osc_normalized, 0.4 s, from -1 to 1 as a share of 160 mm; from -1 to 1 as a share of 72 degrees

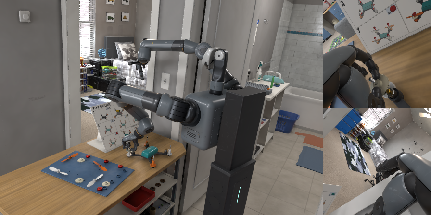R 685 -27 470, 24 -36 -90, 86 -36 37, 96, tips 17 -13 122, 29 106 123, 6 107 125, -18 107 121. L 485 180 48, 3 1 -100, -85 -53 -3, 5, tips 17 -30 107, 25 -59 109, 6 -45 63, -14 -43 56. Base. Camera -689 1024 828, 70 -64 -32, -65 -75 8

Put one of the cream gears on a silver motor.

[0.000, 0.000, 0.000, 0.000, 0.000, 0.000, -1.00, 0.000, 0.000, 0.000, 0.000, 0.000, 0.000, 0.000, 0.000, 0.000, 0.000, 0.000, 0.000, -0.065, 0.098, 0.141, 0.000, 0.001, 0.014, 0.73, 0.005, 0.027, 0.006, 0.007, -0.047, 0.000, 0.000, 0.007, 0.037, -0.001, 0.017, 0.035, 0.000, 0.000, 0.000]
